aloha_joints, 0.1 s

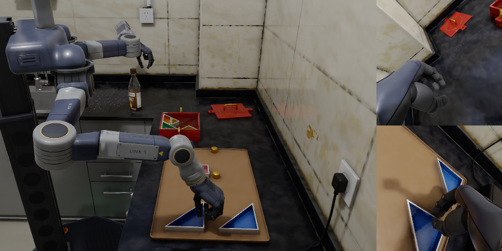R joints 102 80 -100 85 75 -55 14, 359 -574 43, -19 9 -98, 87 -44 -21, 9, tips 14 35 124, 24 59 125, 6 59 126, -10 40 66, -22 39 59. L joints 11 91 83 68 -51 -104 -97, 514 480 202, 0 0 -100, -90 43 0, 18, tips 15 -31 124, 23 -64 126, 6 -64 125, -10 -40 66, -21 -39 60. Torso joints 551. Base. Camera 26 -1188 684, 37 81 -45, 91 -41 0
[0.189, 1.585, 1.447, 1.191, -0.892, -1.818, -1.700, 0.19, 0.015, -0.031, 0.124, 0.023, -0.064, 0.126, 0.006, -0.064, 0.125, -0.010, -0.040, 0.066, -0.021, -0.039, 0.060, 1.782, 1.392, -1.740, 1.477, 1.305, -0.959, 0.236, 0.09, 0.014, 0.035, 0.124, 0.024, 0.059, 0.125, 0.006, 0.059, 0.126, -0.010, 0.040, 0.066, -0.022, 0.039, 0.059, 0.551, 0.000, 0.000, 0.000]

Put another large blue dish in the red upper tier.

[0.189, 1.587, 1.445, 1.190, -0.893, -1.820, -1.699, 0.19, 0.015, -0.031, 0.124, 0.023, -0.064, 0.126, 0.006, -0.064, 0.125, -0.010, -0.040, 0.066, -0.021, -0.039, 0.060, 1.776, 1.379, -1.769, 1.462, 1.294, -0.926, 0.238, 0.09, 0.015, 0.036, 0.124, 0.024, 0.059, 0.125, 0.006, 0.059, 0.126, -0.010, 0.040, 0.066, -0.021, 0.039, 0.059, 0.550, 0.000, 0.000, 0.000]
